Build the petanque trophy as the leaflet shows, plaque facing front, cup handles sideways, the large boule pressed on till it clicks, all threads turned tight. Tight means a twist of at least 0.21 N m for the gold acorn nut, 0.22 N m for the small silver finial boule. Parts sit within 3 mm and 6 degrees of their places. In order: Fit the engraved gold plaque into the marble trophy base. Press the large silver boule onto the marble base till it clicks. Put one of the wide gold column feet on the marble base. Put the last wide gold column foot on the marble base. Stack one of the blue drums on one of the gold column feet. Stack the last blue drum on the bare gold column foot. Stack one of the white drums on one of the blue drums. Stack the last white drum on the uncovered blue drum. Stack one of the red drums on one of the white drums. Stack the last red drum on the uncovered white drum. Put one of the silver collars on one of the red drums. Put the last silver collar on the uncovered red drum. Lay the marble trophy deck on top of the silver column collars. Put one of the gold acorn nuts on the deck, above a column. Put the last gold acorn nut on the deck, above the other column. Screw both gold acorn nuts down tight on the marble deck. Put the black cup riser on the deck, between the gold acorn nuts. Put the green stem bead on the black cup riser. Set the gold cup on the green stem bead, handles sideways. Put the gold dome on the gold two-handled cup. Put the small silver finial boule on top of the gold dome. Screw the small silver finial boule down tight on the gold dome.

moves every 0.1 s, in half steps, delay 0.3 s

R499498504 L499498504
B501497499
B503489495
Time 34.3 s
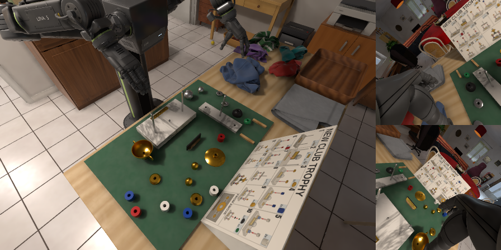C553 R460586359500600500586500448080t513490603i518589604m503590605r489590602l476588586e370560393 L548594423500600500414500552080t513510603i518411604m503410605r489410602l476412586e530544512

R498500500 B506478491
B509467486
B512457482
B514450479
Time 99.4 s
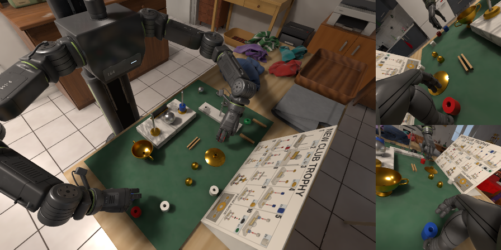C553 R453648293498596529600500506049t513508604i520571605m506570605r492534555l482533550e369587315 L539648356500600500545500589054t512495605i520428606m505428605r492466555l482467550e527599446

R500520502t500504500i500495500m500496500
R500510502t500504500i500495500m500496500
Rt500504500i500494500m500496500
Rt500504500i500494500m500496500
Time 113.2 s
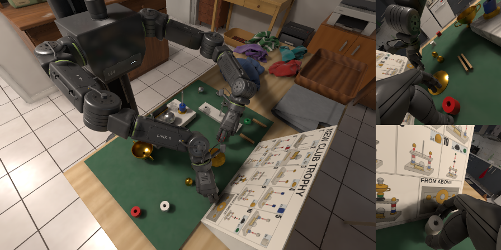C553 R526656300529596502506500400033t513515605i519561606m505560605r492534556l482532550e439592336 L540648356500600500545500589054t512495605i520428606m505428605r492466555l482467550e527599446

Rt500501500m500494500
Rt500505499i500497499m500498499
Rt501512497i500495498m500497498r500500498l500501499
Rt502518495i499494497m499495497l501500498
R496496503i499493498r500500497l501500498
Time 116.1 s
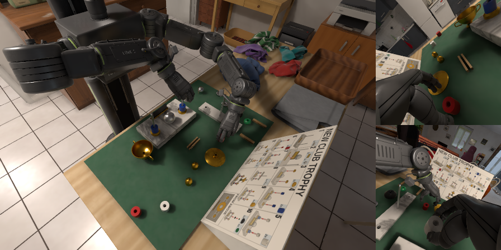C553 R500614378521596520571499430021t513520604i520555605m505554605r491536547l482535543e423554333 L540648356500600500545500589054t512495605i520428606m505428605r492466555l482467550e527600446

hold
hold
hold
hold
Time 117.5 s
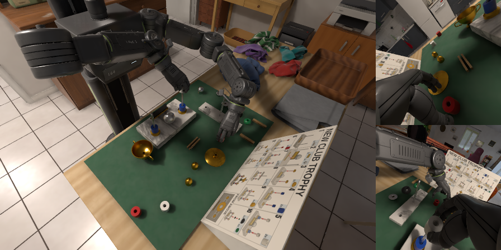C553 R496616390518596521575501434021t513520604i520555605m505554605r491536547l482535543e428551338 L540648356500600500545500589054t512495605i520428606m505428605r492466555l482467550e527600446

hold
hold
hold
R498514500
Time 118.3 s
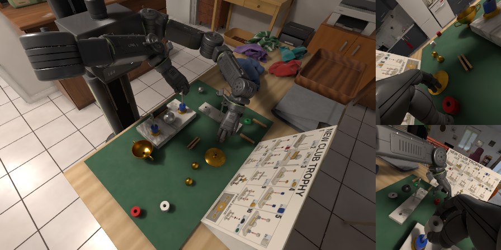C553 R496619390518596521575500434021t513520604i520555605m505554605r491536547l482535543e429552338 L540648356500600500545500589054t512495605i520428606m505428605r492466555l482467550e527600446

R496576501e526546498
R496566501e522542499
R496552501
R496532501
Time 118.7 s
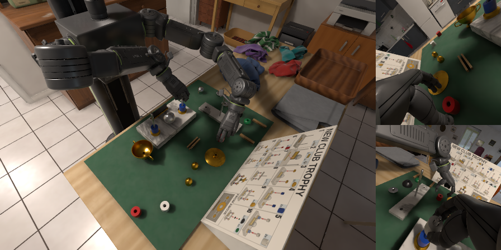C553 R496629389519596522575500434021t513520604i520555605m505554605r491536547l482535543e432558337 L540648356500600500545500589054t512495605i520428606m505428605r492466555l482467550e527600446

hold
R498506500
hold
hold
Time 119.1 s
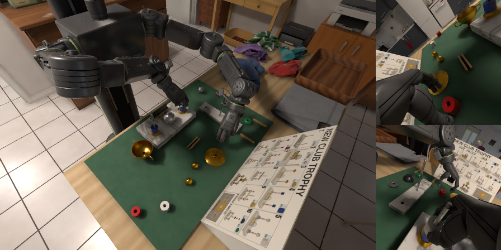C553 R496637390520596522575500434021t513520604i520555605m505554605r491536547l482535543e435563337 L540648356500600500545500589054t512495605i520428606m505428605r492466555l482467550e527600446

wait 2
Rt500512497i499493498m500495498
Rt500504499i500498499m500498499
Rt500499500i500501500m500501500
Rt500499500i500501500
R498498500t500499500i500502500m500502500
Rt500498500i500502500m500503500
Rt500495500i500507500m500507500r500500501l500499501
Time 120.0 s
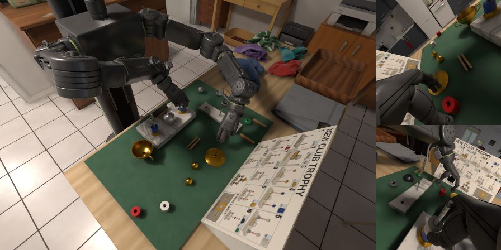C553 R496638389520596522575500434024t513518604i520556605m505555605r491536547l482535543e435564337 L540648356500600500545500589054t512495605i520428606m505428605r492466555l482467550e527600446

Rt500490500i500512500m500512500r500499504l500500502
Rt500489500i500514500m500514500r500499503l500499503
Rt500493500r500499506l501498505
hold
Rl500500502
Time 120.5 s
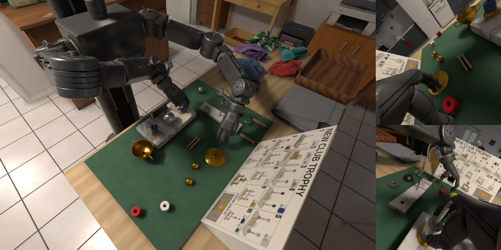C553 R496638389520596522575500434037t513513605i520563606m505562605r491535549l481535544e435564337 L540648356500600500545500589054t512495605i520428606m505428605r492466555l482467550e527600446

R498496500l500500501
R498480500r500500501l500500501
R495462497
R489458479500498500500
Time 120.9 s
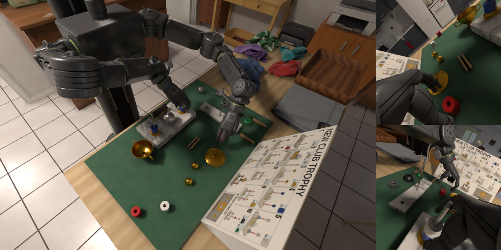C553 R496638389520596522575500434054t513506604i520573605m505572605r491534554l482533549e435564337 L540648356500600500545500589054t512495605i520428606m505428605r492466555l482467550e527600446

R482466456500496500500e447478465
R471478421500492500500e420486447
R464488392500490500500e393494432
R461496368500488500500e374506427
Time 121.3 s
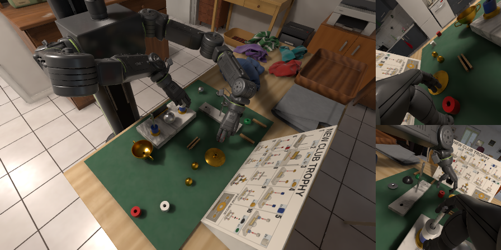C553 R496634389520596522575500434054t513506604i520573605m505572605r491534555l482533549e433561336 L540648357500600500545500589054t512495605i520428606m505428605r492466555l482467550e527600446

R462504358500488500500e367514432
R467508351500488500500e371518444
R473514350500488500500e383522456
R479518350500488500500
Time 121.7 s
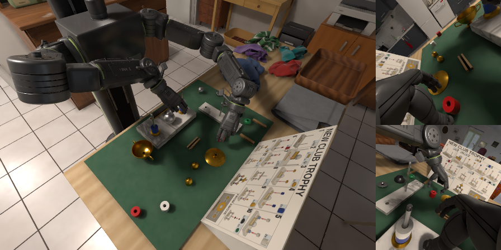C553 R492631374519596523578500437054t513506604i520573605m505572605r491534555l482533549e419560327 L540648356500600500545500589054t512495605i520428606m505428605r492466555l482467550e527600446

R483522349500488500500e409540471
R488526348498488500500e426552474
R490530348498488500500e445556480
R492532348498488498500e457556484
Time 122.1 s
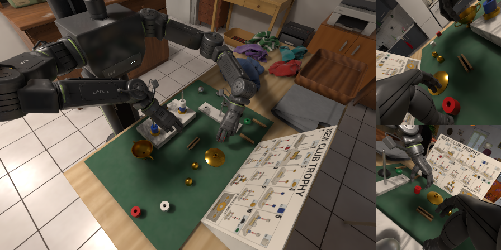C553 R487633351517596524582500443054t513506604i520573605m505572605r491534555l482533549e400563319 L540648356500600500545500589054t512495605i520428606m505428605r492466555l482467550e527600446

R492534348498488498500e474554488
R492536348498488498500e486554490
R493536350498488498500
R489536352
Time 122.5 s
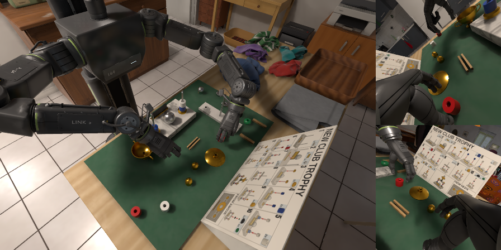C553 R486638328514596526586501449054t513506604i520573605m505572605r491534555l482533549e389571315 L540648356500600500545500589054t512495605i520428606m505428605r492466555l482467550e527600446

R488534358498494498500
R487528379
R488524405
R492514441
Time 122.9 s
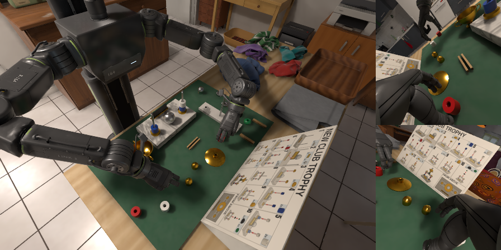C553 R485643304513596527589501454054t513506604i520573605m505572605r491534555l482533549e388579314 L540648356500600500545500589054t512495605i520428606m505428605r492466555l482467550e527600446

hold
hold
hold
hold
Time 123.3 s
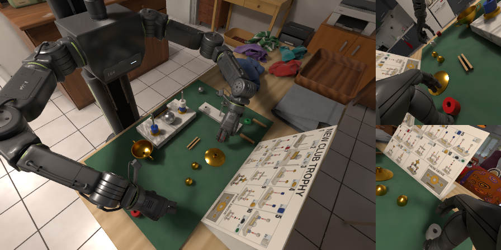C553 R484648287513596527590500456054t513506604i520573605m505572605r491534555l482533549e390587313 L539648356500600500545500589054t512495605i520428606m505428605r492466555l482467550e527600446

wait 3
R503498504
hold
hold
R500498502
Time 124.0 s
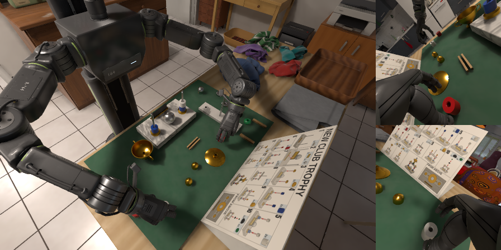C553 R483648286513596526590500455054t513506604i520573605m505572605r491534555l482533549e390588313 L539648356500600500545500589054t512495605i520428606m505428605r492466555l482467550e527600446

hold
hold
R498512502t500503500i500497500m500497500
R499526504t500505500i500495500m500495500
R499538504t500505500
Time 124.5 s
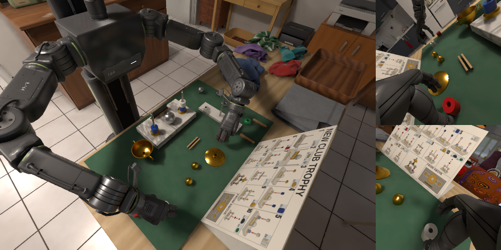C553 R484648286513596526590500455054t513506604i520573605m505572605r491534555l482533549e391588313 L539648356500600500545500589054t512495605i520428606m505428605r492466555l482467550e527600446

R497540505t500505500i500495500m500495500
R498532502500500500500t500504500i500495500m500495500
R498522502t500504500i500495500m500495500e514510500
Rt500504500i500495500m500495500
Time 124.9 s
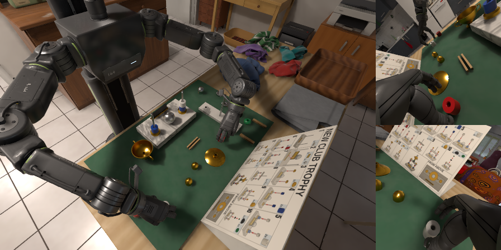C553 R484652286513596526590500455045t513511605i520568605m505568605r491534555l482533549e391589313 L539648356500600500545500589054t512495605i520428606m505428605r492466555l482467550e527600446

Rt500504500i500495500m500495500
Rt500504500i500494500m500496500
Rt500504500i500494500m500496500
Rt500504500i500494500m500496500
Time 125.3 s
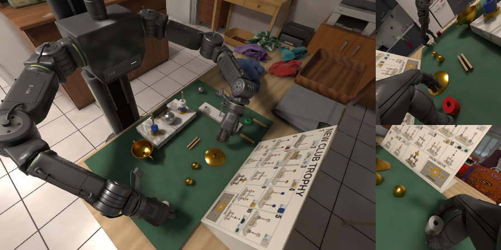C553 R484656286513596526590500456034t513515605i520562605m505561605r491534555l482533549e392591314 L539648356500600500545500589054t512495605i520428606m505428605r492466555l482467550e527600446

Rt500505500i500494500m500496500
Rt499500500i500499500m500495500
Rt500503499i499497499m500499500
Rt501510498i499495498m500498499r500500499
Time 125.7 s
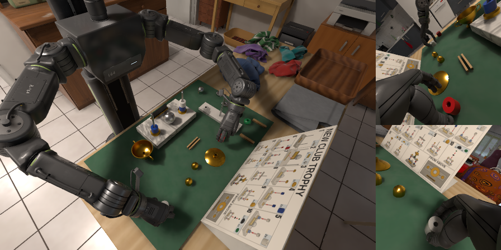C553 R484656286513596526590500456025t513519605i520556606m505556605r491534555l482533549e392591314 L539648356500600500545500589054t512495605i520428606m505428605r492466555l482467550e527600446

Rt501516496i499493498m500496498r500500497l501500498
Ri499493498m500495498
Ri499492498m500494498
Rt502514497i498491498r500500498l501500498
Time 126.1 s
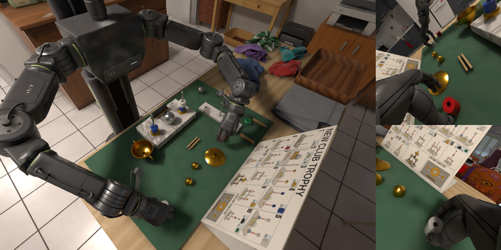C553 R484656286513596526590500456023t513519605i520555605m505555605r491534555l482533549e392591314 L540648356500600500545500589054t512495605i520428606m505428605r492466555l482467550e527600446

Rr500500498
Rt502515496r500500498l500500498
Ri499491497r500500498l500500498
Rm500494497r500500498
Rt502516496r500501498l500501498
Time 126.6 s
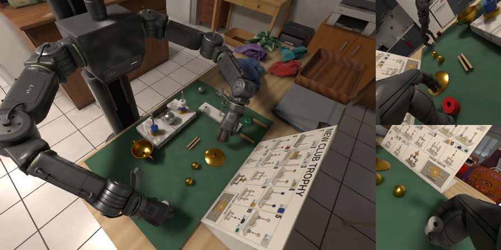C553 R484656286513596526590500456022t512520604i520555606m505555605r491534551l483533546e392591314 L539648356500600500545500589054t512495605i520428606m505428605r492466555l482467550e527600446

hold
R499494504
R497480508500498500500t503516496r500501499l500501499
R495462519500496500500
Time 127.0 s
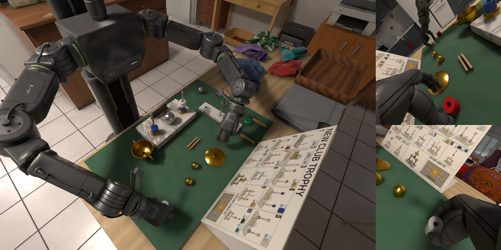C553 R484656286513596526590500456022t512520604i521555606m505555605r492534549l482534544e392591314 L539648356500600500545500589054t512495605i520428606m505428605r492466555l482467550e527600446

R492442540500490500500
R487426564500484500500
R482418587500478500500
R478414604500476500500e454450503
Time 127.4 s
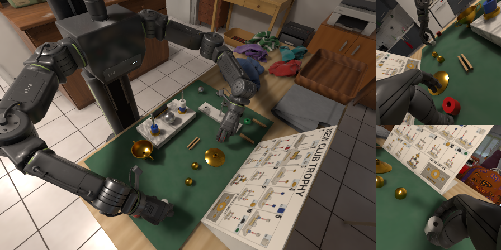C553 R483653287513596526590500457022t513520604i521555606m505555605r492535548l482535543e391590313 L540648356500600500545500589054t512495605i520428606m505428605r492466555l482467550e527600446

R476416617500474500500
R475418623500474500500
R474422627502474502500
R474426629502472502500
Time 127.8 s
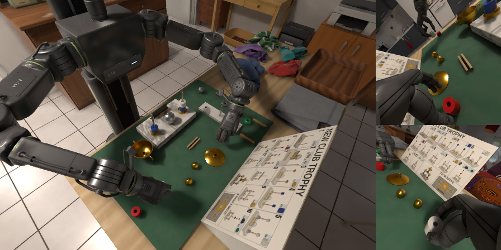C553 R481641300510596527594500466022t513520604i521555606m505555605r492535548l482535543e385583313 L539648356500600500545500589054t512495605i520428606m505428605r492466555l482467550e527600446

R472430631502472502500
R473434633502472500500e481474507
R473438635502474500500e491470507
R473440635500474502500
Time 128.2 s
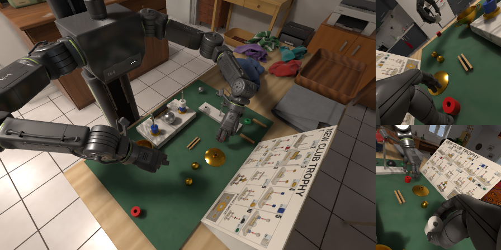C553 R477629319506596528598500479022t513520604i521555606m505555605r492535548l482535543e378577314 L539648356500600500545500589054t512495605i520428606m505428605r492466555l482467550e527600446

R473446635500474502500
R474452631500474502500
R476464615502478502500
R481478594502482502500
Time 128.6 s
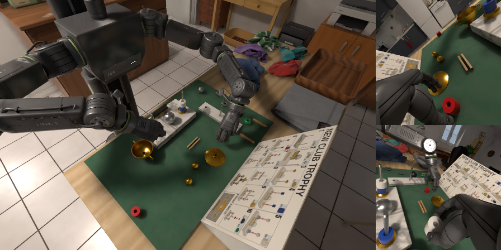C553 R473619339503596529600500493022t513520604i521555606m505555605r492535548l482535543e375573315 L539648356500600500545500589054t512495605i520428606m505428605r492466555l482467550e527600445

R486488561502488500500
hold
R496498515
hold
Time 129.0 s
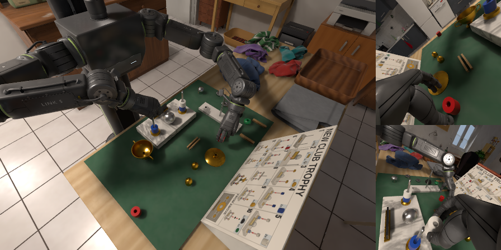C553 R469614356499596529600500504022t513520604i521555606m505555605r492535548l482535543e376569316 L539648356500600500545500589054t512495605i520428606m505428605r492466555l482467550e527600445

hold
hold
hold
R498502502502500502500
R498506502503500504500
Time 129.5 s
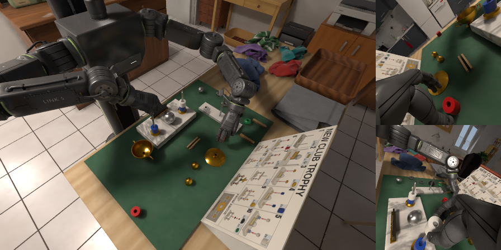C553 R469614358498596529600500506022t513520604i521555606m505555605r492535548l482535543e376569316 L539648356500600500545500589054t512495605i520428606m505428605r492466555l482467550e527600445

R498508502
R500510502502500502500e506500499
R500510502e504498499
R500512502
R498512502
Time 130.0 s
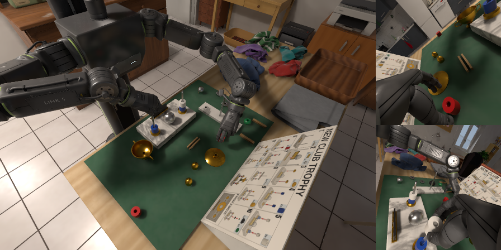C553 R469615358497595530600501506022t513520604i521555606m505555605r492535548l482535543e377569316 L540648356500600500545500589054t512495605i520428606m505428605r492466555l482467550e527600445

R498510502
R498508502
hold
hold
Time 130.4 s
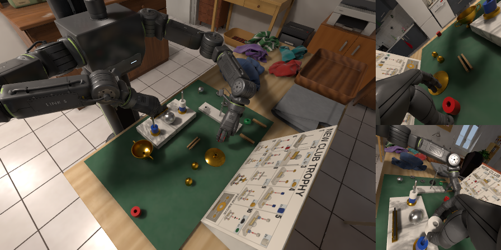C553 R469617358497595531600501506022t513520604i521555606m505555605r492535548l482535543e377569316 L540648356500600500545500589054t512495605i520428606m505428605r492466555l482467550e527600445

hold
hold
hold
hold
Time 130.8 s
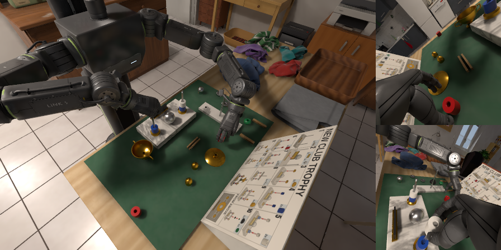C553 R469618358497595531600501506022t513520604i521555606m505555605r492535548l482535543e377569316 L540648356500600500545500589054t512495605i520428606m505428605r492466555l482467550e527600445

R498500502
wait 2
R498514502
R498532502
R498554502498500498500
R496568503
R496576503495500497500
R496576503498500498500e511522494
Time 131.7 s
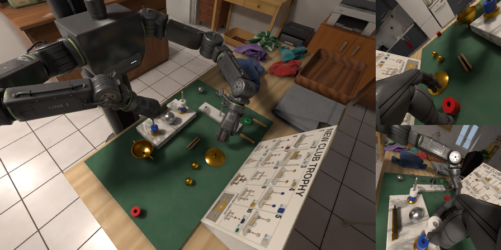C553 R469621358497595531600501506022t513520604i521555606m505555605r492535548l482535543e377570316 L539648356500600500545500589054t512495605i520428606m505428605r492466555l482467550e527600445

R499566504
R499552504
R498532502
R498516502
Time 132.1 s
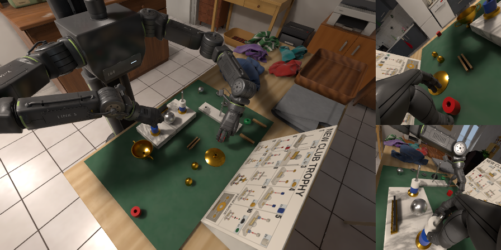C553 R468632358498595530600500506022t513520604i521555606m505555605r492535548l482535543e378574315 L540648356500600500545500589054t512495605i520428606m505428605r492466555l482467550e527600445

hold
hold
hold
Rt502512497i499493498m500495499r500501499 L501512504t501498500i500502500m500503500
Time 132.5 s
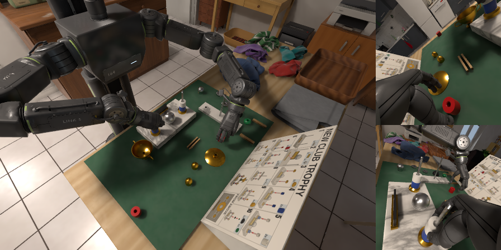C553 R468637358498595530600500506022t513520604i521555606m505555605r492535548l482535543e380576314 L540648356500600500545500589054t512495605i520428606m505428605r492466555l482467550e527600446

Rt501504499i500498499m500498499r500500499 L501526506t501496500i500504500m500505500
Rt500499500i500501500m500501500r500499500 L501538506t500495500i500504500m500505500
Rt500499500i500501500m500501500r500500501 L501540506t500496500i500505500m500505500
Rt500498500i500502500m500502500 L499532504t500496500i500505500m500505500
Rt500498500i500502500m500503500 L498522502t500496500i500505500m500505500
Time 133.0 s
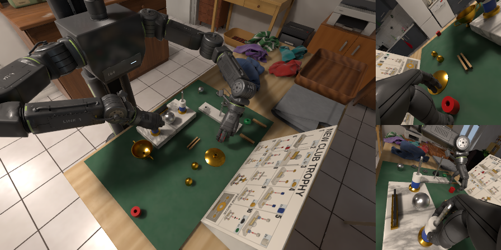C553 R468637358498595530600500506023t513520604i521555606m505555605r492536547l482535543e380576314 L540650356500600500545500589050t513493605i520429606m505430605r492466555l482467550e527600446

Rt500495500i500507500m500506500r500499501l500500501 L498510502498500500500t500496500i500506500m500505500
Rt500490500i499512500m500511500r500499504 Lt500496500i500506500m500505500
Rt500489500i499514500m500513500l500499503 Lt500496500i500506500m500505500
Ri499509500l501497504 Lt500495500i500506500m500505500
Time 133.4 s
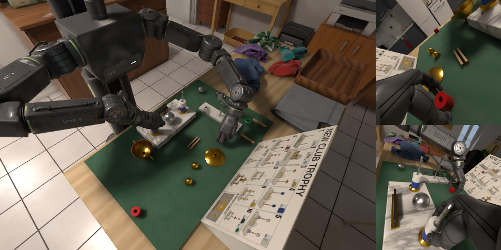C553 R468637358498595530600500506027t512518604i521557606m505558605r492536548l482535543e380576314 L540655357500600500545500589039t513488605i520435606m505437605r492466555l482467550e526603445

Rr500500502l501498504 Lt500495500i500506500m500505500
Rl500500503 Lt500495500i500506500m500505500
Rr500500502l500500503 Lt500499500i500501500m500505500
Rl500500502 Lt500495499i499503499m500501499
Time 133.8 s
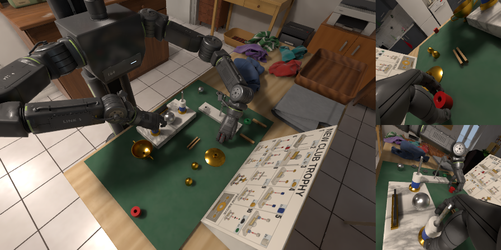C553 R468638358498595530600500506052t512507604i520572606m505571605r492535552l482533546e380576314 L540656357500600500545500589027t513483605i520443606m505443605r492466555l482467550e526604446

Rr500500502 Lt501489497i499506498m500503498r500500499l501499499
Lt501483496i499508498m500505497r500500498l501500498
R498496502r500499501 L498496502i499509497m500507497l501500498
R498480502 L495480505t502484496r500500498l501500498
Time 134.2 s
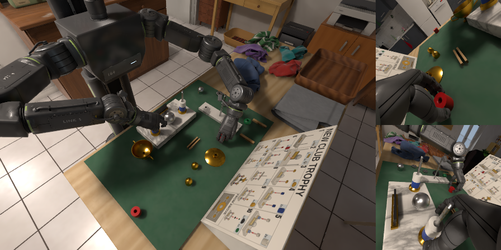C553 R468637358498595530600500506054t512505604i520572606m505572605r492535554l482533550e380576314 L540656357500600500545500589024t512483605i520445606m505446606r492466555l482467550e526604446

R498464498 L487462508i498510497r500500498l501500498
R499462482498500500500 L470438518r500500498l500500498e514468530
R500470460494500499500 L456422529r500500498l500500498e519458546
R502486427490500499500 L439410541e522448555
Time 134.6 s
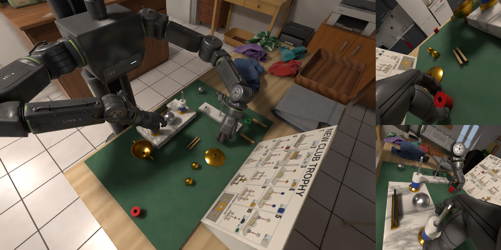C553 R468637358498595530600500506054t512505604i520572606m505572605r492534555l482533550e380576314 L540655357500600500545500589022t512480604i521446606m505446605r492466553l483467548e527604446

R502500399488500500500 L428406551r500500498l500500498e519450566
R499510377486500500500 L419406558
R495518365486500498500 L414408563
R488526360484500498500 L411412567r500499498l500499499
